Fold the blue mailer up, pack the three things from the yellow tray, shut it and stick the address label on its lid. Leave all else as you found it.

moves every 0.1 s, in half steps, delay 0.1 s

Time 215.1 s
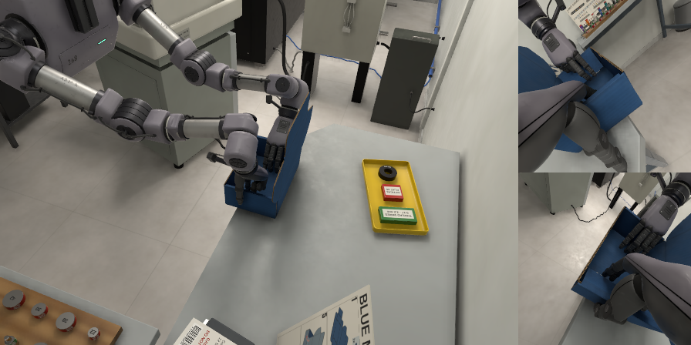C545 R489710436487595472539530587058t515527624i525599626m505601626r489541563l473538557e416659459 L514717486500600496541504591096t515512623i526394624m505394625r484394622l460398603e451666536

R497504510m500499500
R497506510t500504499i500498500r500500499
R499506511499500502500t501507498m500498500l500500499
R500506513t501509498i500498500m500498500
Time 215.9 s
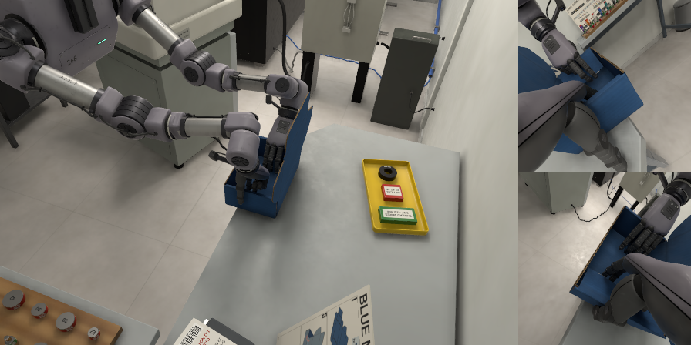C545 R490711438486595472539531587060t515523624i525598626m505598626r489541561l473538555e417658460 L513717486500600496541504591096t515512623i526394624m505395625r484394622l460398603e451666536

Rt501516497r500501498l500501499
Rt501517497i500495501
Rt501518496m500497501l500501499 Lm500502503
Rt501519495i500495501r500500499l500500499
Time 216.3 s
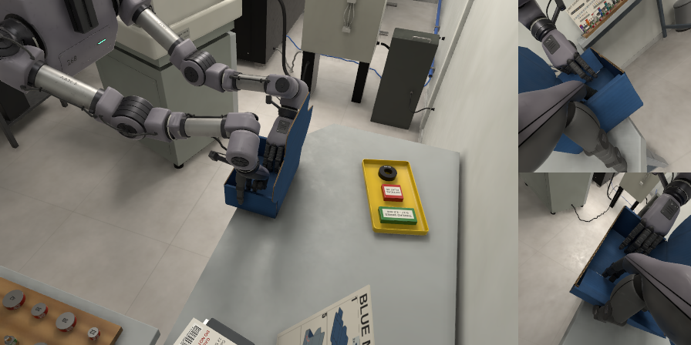C545 R490711437486595472539531587058t515524624i525597627m505597626r488542559l473539554e417658460 L513717486500600496541504591096t515512623i526394624m505395625r484394622l460398603e451666536

Rt501520495i500494501m500496500 Lm500501503
Rt502521495i500494501m500495500l500500499
Rt502521494i500494501r500500499 Lm500501503
Rt502522494i500494501m500495500 Lm500501503
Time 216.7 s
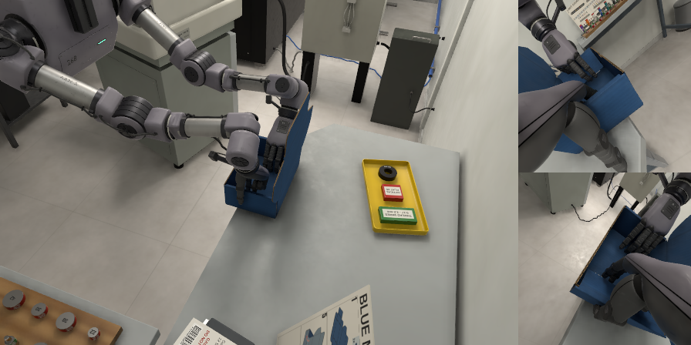C545 R490711437486595472539531587056t515524624i525596627m505596626r488542559l473539553e417658460 L513717486500600496541504591096t515512623i526394624m505395625r484394622l460398603e451666536

Rt502524493i500494501m500495500r500501499l500501499 Lm500500503
Rt502524493r500501499
Rt502525492m500496500
Rt502526492i500496501m500496500r500500499l500500499 Lm500499502
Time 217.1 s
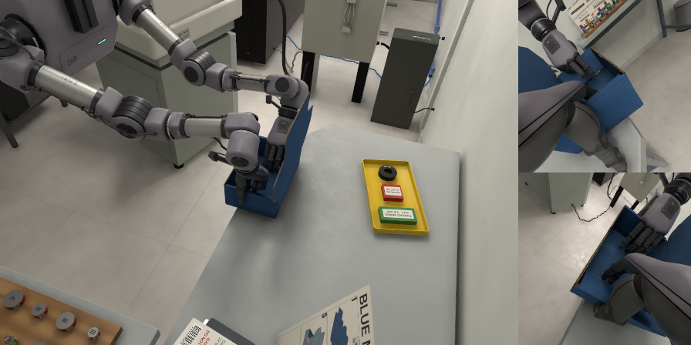C545 R490711437486595472539532587051t515526623i525592628m505592626r488543557l472540552e417658460 L513717486500600496541504591096t515512623i526394624m505395625r484394622l460398603e451666537

Rt502526491i500496500
Ri500497500
R499504518500500500500i501498500 Lm500498502
Ri501499500r500501499
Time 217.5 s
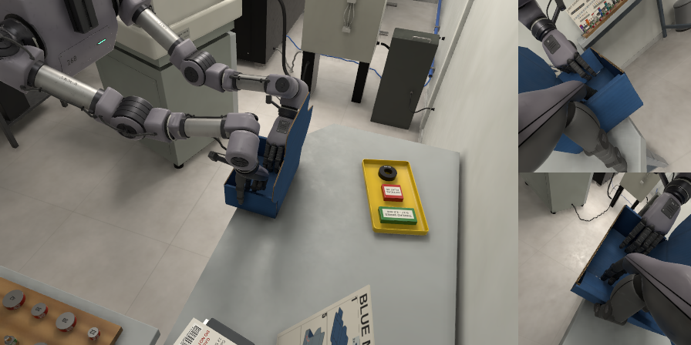C545 R490711437486595471539532586047t515527623i524590628m505590626r488542557l472540551e417658460 L513717486500600496541504591096t515512623i526394624m505395625r484394622l460398603e451666537

R501504519
Ri501498500 Lm500497502
Ri501498501
Ri501498501
Ri501498501
